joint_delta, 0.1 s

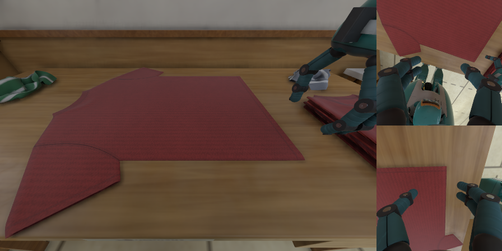R joints 68 69 -61 121 -95 88 64, 377 -227 921, 0 0 -100, -100 -3 0, 78, tips 0 -52 146, 12 43 147, -12 43 147. L joints 109 44 -68 98 -71 98 6, 400 36 1126, 0 -1 -100, 28 -96 1, 78, tips 0 52 146, 12 -43 147, -12 -43 147. Torso joints 487. Base. Head 0 42. Camera 192 0 1050, 74 0 -67, 0 -100 0

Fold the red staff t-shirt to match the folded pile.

R496497497499494497500482t500509500i500488500m500488500 L478555498566505489561482t500491500i500512500m500512500 B500500500
